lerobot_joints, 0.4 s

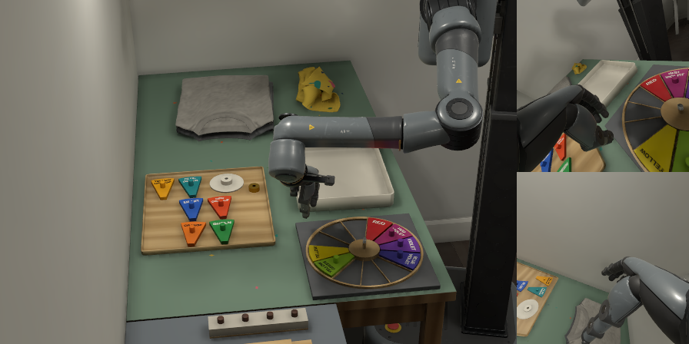R joints 108 33 -67 71 -106 88 -120, 588 92 488, 0 0 -100, 100 0 0, 96, tips 17 -13 122, 29 106 123, 6 107 125, -18 107 121. L joints -15 64 10 97 105 -93 -96, 349 455 104, -2 -7 -100, 6 100 -7, 25, tips 16 -26 124, 25 -67 125, 6 -67 125, -13 -40 67. Torso joints 716. Base. Camera 129 2055 1189, 17 -83 -52, -98 -18 -3
{"right_j1.pos": 107.6, "right_j2.pos": 33.1, "right_j3.pos": -67.2, "right_j4.pos": 70.7, "right_j5.pos": -105.7, "right_j6.pos": 88.0, "right_j7.pos": -120.0, "right_grip.pos": 100, "right_thumb_x.pos": 16.8, "right_thumb_y.pos": -12.7, "right_thumb_z.pos": 121.9, "right_index_x.pos": 29.1, "right_index_y.pos": 106.0, "right_index_z.pos": 123.5, "right_middle_x.pos": 5.6, "right_middle_y.pos": 107.0, "right_middle_z.pos": 124.6, "right_ring_x.pos": -18.0, "right_ring_y.pos": 106.8, "right_ring_z.pos": 121.1, "left_j1.pos": -15.4, "left_j2.pos": 63.5, "left_j3.pos": 10.4, "left_j4.pos": 97.5, "left_j5.pos": 105.4, "left_j6.pos": -93.0, "left_j7.pos": -95.5, "left_grip.pos": 26, "left_thumb_x.pos": 16.4, "left_thumb_y.pos": -26.0, "left_thumb_z.pos": 123.7, "left_index_x.pos": 25.3, "left_index_y.pos": -67.2, "left_index_z.pos": 125.1, "left_middle_x.pos": 5.6, "left_middle_y.pos": -67.5, "left_middle_z.pos": 124.6, "left_ring_x.pos": -13.1, "left_ring_y.pos": -40.1, "left_ring_z.pos": 66.7, "t1.pos": 716.0, "forward.pos": 0.0, "left.pos": 0.0, "turn_left.pos": 0.0}

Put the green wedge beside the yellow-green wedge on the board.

{"right_j1.pos": 107.4, "right_j2.pos": 33.1, "right_j3.pos": -67.2, "right_j4.pos": 71.0, "right_j5.pos": -105.8, "right_j6.pos": 87.9, "right_j7.pos": -119.8, "right_grip.pos": 100, "right_thumb_x.pos": 16.8, "right_thumb_y.pos": -12.7, "right_thumb_z.pos": 121.9, "right_index_x.pos": 29.1, "right_index_y.pos": 105.9, "right_index_z.pos": 123.5, "right_middle_x.pos": 5.6, "right_middle_y.pos": 107.0, "right_middle_z.pos": 124.6, "right_ring_x.pos": -18.0, "right_ring_y.pos": 106.8, "right_ring_z.pos": 121.1, "left_j1.pos": 7.1, "left_j2.pos": 58.3, "left_j3.pos": -1.1, "left_j4.pos": 80.9, "left_j5.pos": 98.4, "left_j6.pos": -85.0, "left_j7.pos": -82.1, "left_grip.pos": 26, "left_thumb_x.pos": 16.5, "left_thumb_y.pos": -25.8, "left_thumb_z.pos": 123.7, "left_index_x.pos": 25.1, "left_index_y.pos": -67.3, "left_index_z.pos": 125.1, "left_middle_x.pos": 5.6, "left_middle_y.pos": -67.9, "left_middle_z.pos": 124.6, "left_ring_x.pos": -13.1, "left_ring_y.pos": -39.8, "left_ring_z.pos": 66.5, "t1.pos": 718.2, "forward.pos": 0.0, "left.pos": 0.0, "turn_left.pos": 0.0}
